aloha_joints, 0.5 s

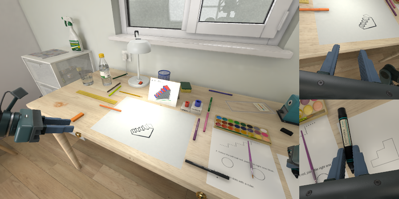R joints -28 52 37 138 -135 98 49, 323 -450 48, 41 -27 -87, -56 -83 -1, 15. L joints -6 63 16 122 -81 62 -25, 423 275 124, 49 -67 -56, -76 -64 10, 36. Torso joints 248. Base. Camera 117 0 443, 82 0 -57, 0 -100 0
[-0.104, 1.107, 0.282, 2.132, -1.407, 1.088, -0.436, 0.33, -0.486, 0.904, 0.650, 2.413, -2.361, 1.706, 0.864, 0.14, 0.248, 0.000, 0.000, 0.000]

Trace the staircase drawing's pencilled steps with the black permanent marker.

[0.525, 0.952, -0.344, 1.986, -1.362, 1.301, -0.059, 0.33, -0.399, 0.981, 0.565, 2.450, -2.086, 1.571, 0.613, 0.00, 0.247, 0.000, 0.000, 0.000]
